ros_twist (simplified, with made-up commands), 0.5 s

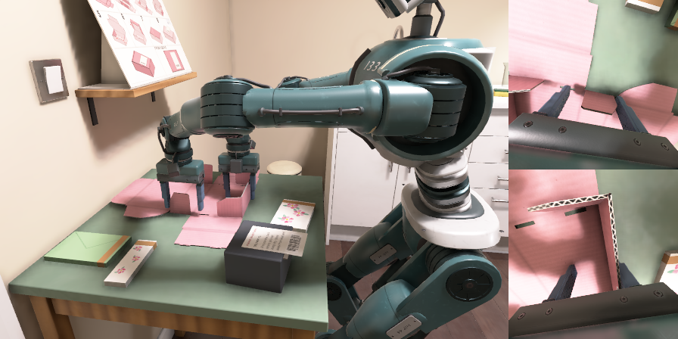R 438 -34 796, -2 10 -99, -100 -7 2, 63. L 557 86 815, 2 -1 -100, 100 6 2, 81. Base. Camera 186 785 1217, 23 -90 -37, -97 -24 -2

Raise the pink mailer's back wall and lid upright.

right_twist: {linear: {x: 0.000, y: 0.000, z: 0.000}, angular: {x: 0.00, y: 0.00, z: 0.00}}
right_gripper: {position: 0.064}
left_twist: {linear: {x: -0.047, y: -0.002, z: 0.056}, angular: {x: 0.00, y: 0.00, z: 0.00}}
left_gripper: {position: 0.080}
cmd_vel: {linear: {x: 0.000, y: 0.000}, angular: {z: 0.000}}
